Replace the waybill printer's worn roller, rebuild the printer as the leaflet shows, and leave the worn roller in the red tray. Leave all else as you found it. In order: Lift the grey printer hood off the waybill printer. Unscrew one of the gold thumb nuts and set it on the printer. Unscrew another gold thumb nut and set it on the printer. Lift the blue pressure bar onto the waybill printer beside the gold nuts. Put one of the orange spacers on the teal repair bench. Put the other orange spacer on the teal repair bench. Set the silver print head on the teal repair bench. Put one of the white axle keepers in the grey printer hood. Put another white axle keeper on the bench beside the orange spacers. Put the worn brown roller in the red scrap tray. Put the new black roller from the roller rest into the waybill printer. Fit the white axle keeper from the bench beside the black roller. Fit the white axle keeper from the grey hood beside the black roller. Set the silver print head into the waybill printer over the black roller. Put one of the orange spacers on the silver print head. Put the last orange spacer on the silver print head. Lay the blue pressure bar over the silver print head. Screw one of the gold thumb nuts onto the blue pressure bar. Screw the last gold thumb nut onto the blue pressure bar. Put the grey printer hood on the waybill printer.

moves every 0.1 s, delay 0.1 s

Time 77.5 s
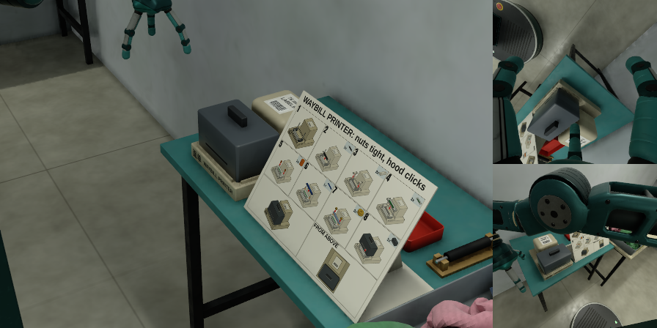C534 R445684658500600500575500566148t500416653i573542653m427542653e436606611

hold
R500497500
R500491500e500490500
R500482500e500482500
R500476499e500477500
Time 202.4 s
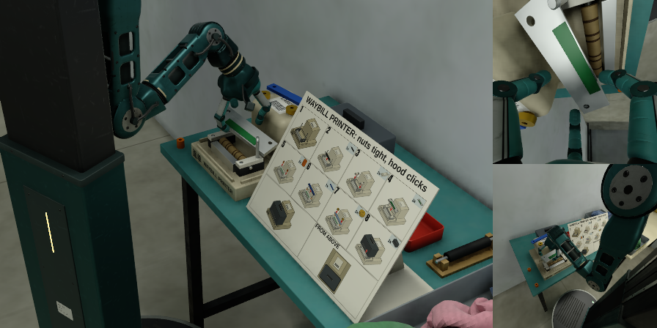C534 R497718627501596528403494525076t500453653i540523653m460523653e435683570

R499508502t500503498i497498498m503498498
R499507502t500508492i492496491m508496491
R500505502t500511487i490494486m510494485
R500503501t500509493i497498500m502499500
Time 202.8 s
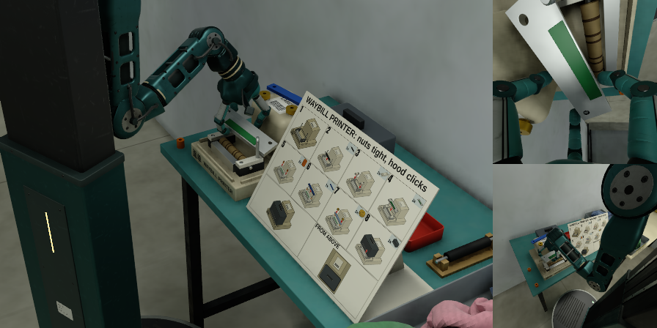C534 R496721628501596528403494525068t500457650i537521650m464521650e435683570

Rt500505503i492495503m505497504
R500500500t500506506i484491502m511494504
Rt500508503i479488496m517490497
Rt500509498i479488492m516491493
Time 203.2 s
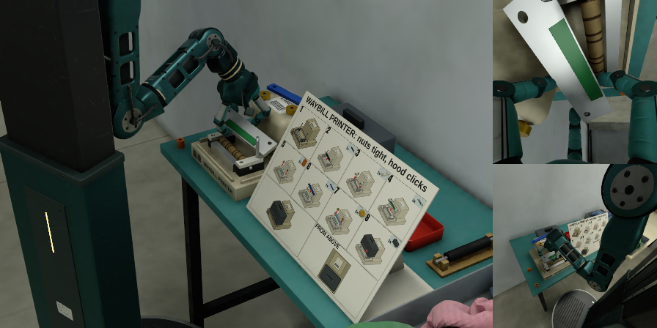C534 R496722628502596528403494525061t500464646i537521649m467519649e435683570

Rt500510494i478488489m515492491
Ri479488490
Rt500507496i479488491m513493493
Rm513494494
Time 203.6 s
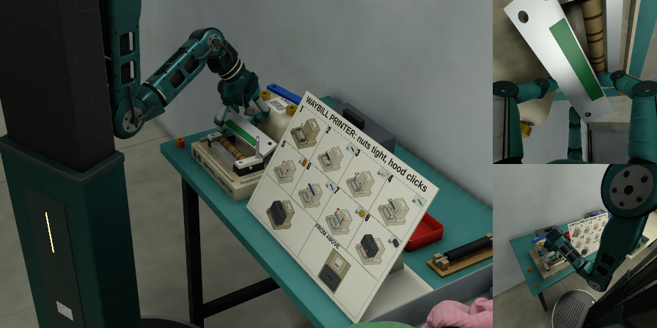C534 R497722628502596528403494525056t500467647i537521649m471517647e435683570

Ri479488492m513494495
Rm513495495
R500499500499500500500m513495495
R500498501497500499500m513495495
R501497501495499498500m513495495
R501496501494499498500m513496495
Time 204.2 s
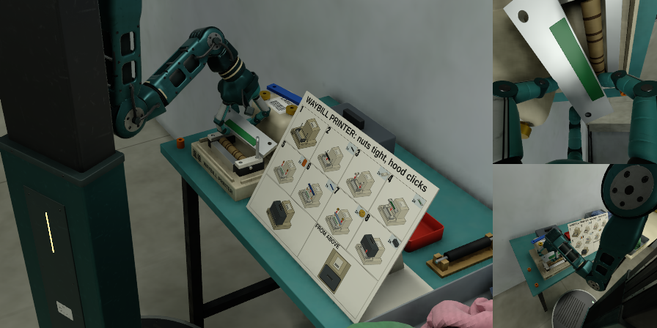C534 R497722628502597526403495525055t500468646i537521648m472516646e436683571

R500496501493499498500i478488492m513496495
R500495501492499498500t500505498i478488492m513497495
R500495501491499498500i478488492m513497496
R500495501491499498500i478488492m513498496
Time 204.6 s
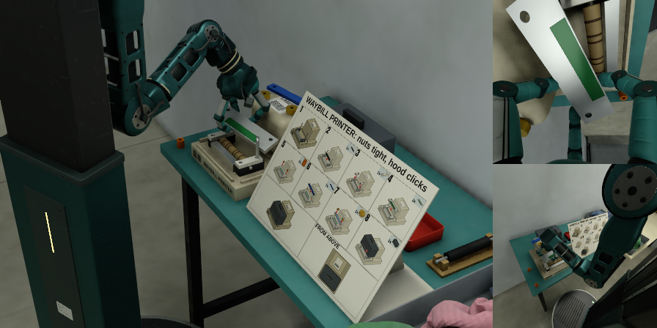C534 R497721628504599516403501524055t500468646i537521648m472516645e439683573

R500495501491499498500i478488492m513498496
R500495501492499498500i478488492m513498496
R500495501493500498500i478488492m513498496
R500495500495500499500i478488492m513499496
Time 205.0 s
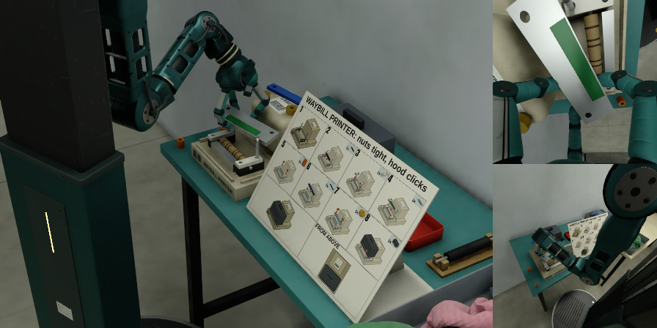C534 R497719628507600503403507522055t500468646i537522648m472516645e442683578

R500493500i478488492m513499496
R500492500t500504499i478488492m513499496
R500490500i478488492m513499496
R500488500i478488492m513500497
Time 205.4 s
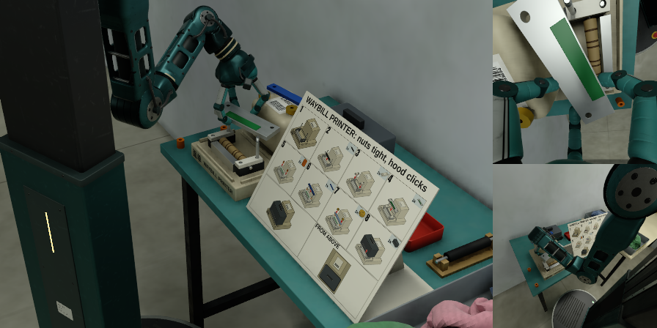C534 R497716628508600499403508522055t500468646i537521648m472516645e443683580

R500487500m513500496
R500488500m513500496
R500490500m513500496
R500492500m513501496
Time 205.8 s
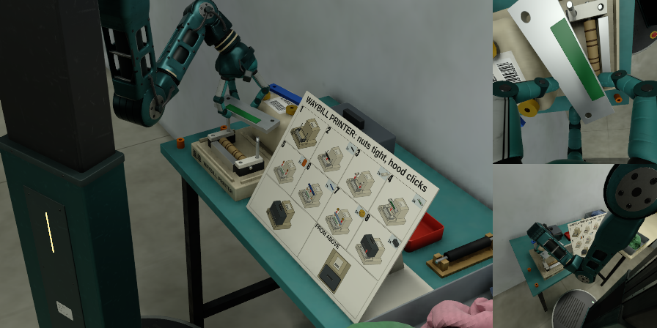C534 R497711628508600499403508522055t500468646i537521648m472516646e444683582

R500495500499500500500i478488491m513501496
Rt500504498i478488491m513501496
Ri478488492m513501497
Ri478488492m513501497
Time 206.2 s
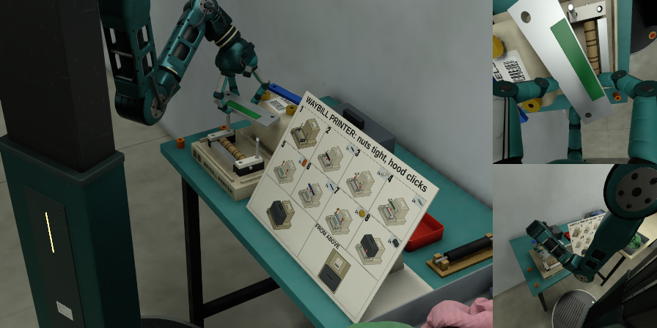C534 R497709628508600498403508522055t500468646i537521648m472516645e445683583

R500498500t500503499i478488492m513502497
R500494500i478488492m513502497
R502488503500498499500i478488492m513502497
R508483513499493500500i478488492m513502497
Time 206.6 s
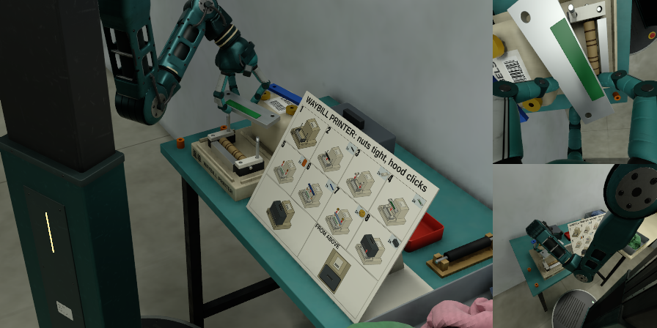C534 R497708628508600499403508522055t500468646i537521648m472516646e445683583

R515482524498488501500i478488492m513502497
R521486534498484500500i478488492m512502497
R525490541498480500500i478488492m512502497
R527495543498479500500i478488492m512502497
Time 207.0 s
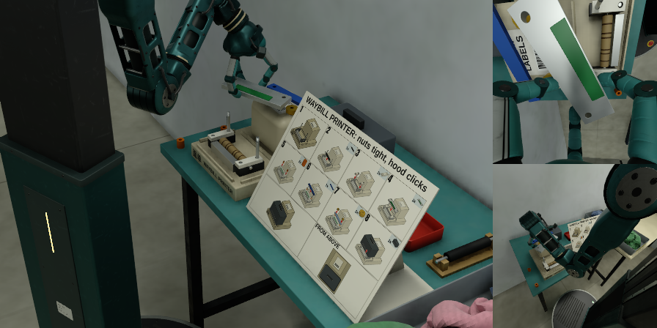C534 R502702636508600498401508509055t500468646i537521648m472516646e452681593

R527499542499479500500i478488492m512502497
R526503542499479500500i478488492m512502497
R526507542499479500500i478488492m512502497
R526512541499479499500i478488492m512502497
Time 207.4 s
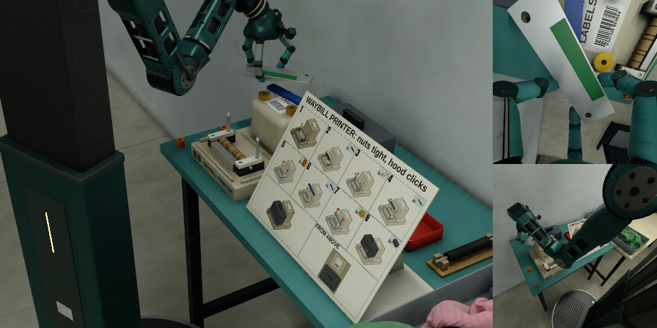C534 R515701657508600497404507473055t500468646i537521648m472516646e461676605

R525517539499480499500i478488491m512502497
R522525536499482499500i478488491m512502497
R519533531500485499500i478488491m512502497
R513541521500489499500i478488491m512502497
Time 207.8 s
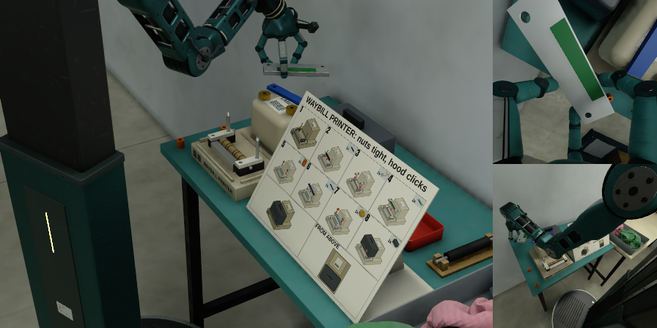C534 R525708672508600497414505448055t500468646i537521648m472516646e469669615

R508545512501493498500i478488491m512502497
R503549506i478488491m512502497
R500550501501499499500i478488491m512502497
R499546500i478488491m512502497
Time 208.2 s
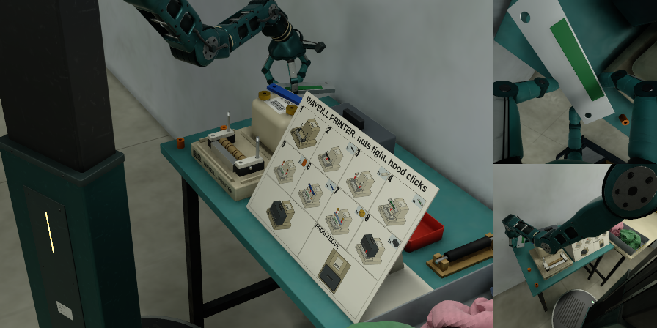C534 R530726681509600497423505436055t500468646i537521648m472516646e472666618

R499540500i478489491m512502497
R499529499i478489491m512502497
R499518499t500503499i483491494m508499498
R499508500t500501500i494497499m503500500
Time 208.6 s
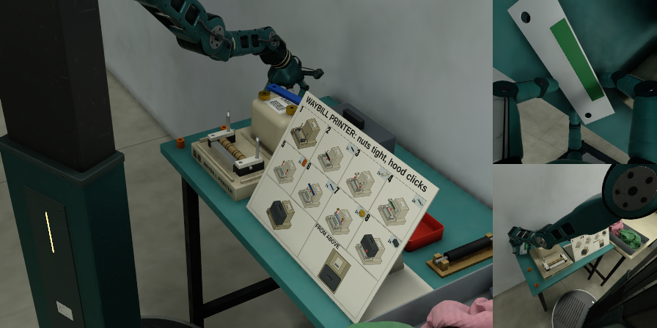C534 R530746681509600497423506436055t500468646i537521648m472516646e476661623

Rt500499501i500500501m500500501
Rt500498502i501500502m499501502
R499501499t500498503i501500503m498501504
Rt500498504i501500503m497502505
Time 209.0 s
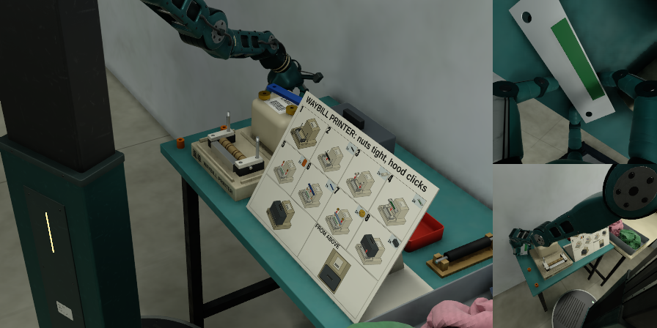C534 R530748681510599498423506436058t500466647i540523649m472516646e477659625

Rt500497505i502501503m495503506
Rm494504506
Rm492504506
Ri499499500m491505505
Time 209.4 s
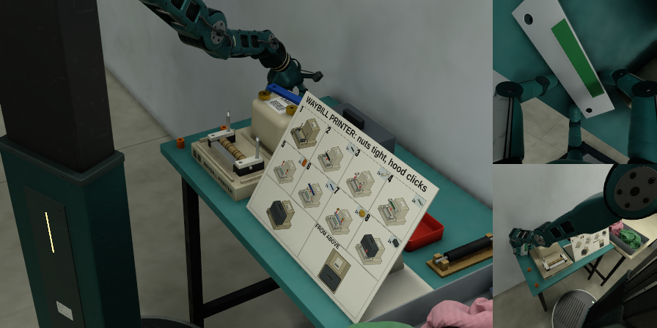C534 R530747681510599498423507436062t500463653i542524653m473516650e477660624

Rm490506505
Rm489506504
R499504498m488507504
R499503498m487507504
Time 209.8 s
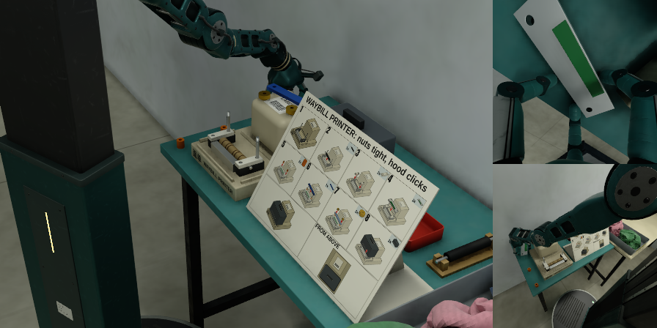C534 R530747681510600499424506436062t500463653i541524653m472516651e477659624

R498503499m487507503
R497502499m487507503
R497501499m487507502
R498502498
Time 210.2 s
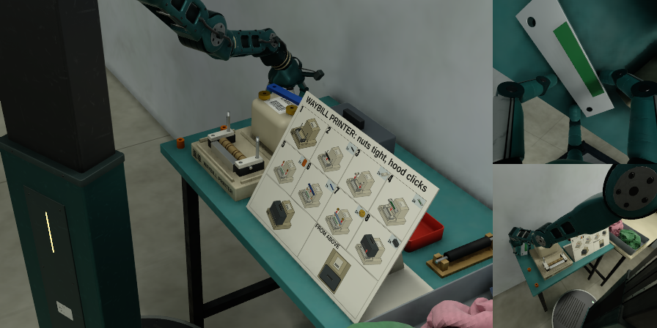C534 R531746681510600498423506436064t500463653i541524653m469518653e476661623

hold
Rm495503501
Rm496502500
R498502499m497502500
R498496499m498501500
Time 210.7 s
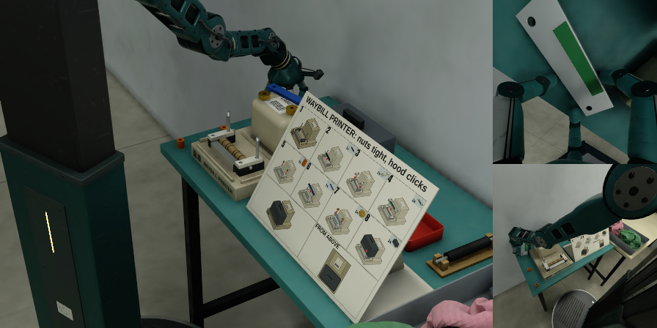C534 R530746681510600498423507436069t500463653i541524653m463522654e476661623

R499488499m499500500
R500474499t500497500m502499499
R501462499t500496495i497499500m503499495
R500454499t500501490i493496493m507496488
